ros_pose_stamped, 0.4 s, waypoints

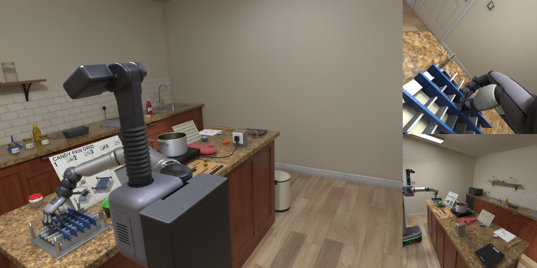R 565 12 78, 4 5 -100, 5 100 5, 6, tips 13 30 104, 20 49 105, 6 49 105, -9 36 49. Base. Camera -480 450 657, 56 -79 -26, -82 -56 -8
pose: {position: {x: 0.5650, y: 0.0116, z: 0.0777}, orientation: {x: 0.025, y: 0.999, z: 0.025, w: 0.020}}
gripper: {position: 0.0062}
thumb: {thumb_x: 0.0127, thumb_y: 0.0303, thumb_z: 0.1037}
index: {index_x: 0.0204, index_y: 0.0491, index_z: 0.1051}
middle: {middle_x: 0.0062, middle_y: 0.0491, middle_z: 0.1049}
ring: {ring_x: -0.0091, ring_y: 0.0358, ring_z: 0.0488}
base: {forward: 0.0000, left: 0.0000, turn_left: 0.000}

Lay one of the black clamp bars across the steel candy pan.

pose: {position: {x: 0.5654, y: 0.0117, z: 0.1395}, orientation: {x: 0.025, y: 0.999, z: 0.025, w: 0.020}}
gripper: {position: 0.0066}
thumb: {thumb_x: 0.0127, thumb_y: 0.0301, thumb_z: 0.1038}
index: {index_x: 0.0205, index_y: 0.0485, index_z: 0.1047}
middle: {middle_x: 0.0052, middle_y: 0.0491, middle_z: 0.1049}
ring: {ring_x: -0.0081, ring_y: 0.0344, ring_z: 0.0543}
base: {forward: -0.0001, left: 0.0001, turn_left: 0.000}
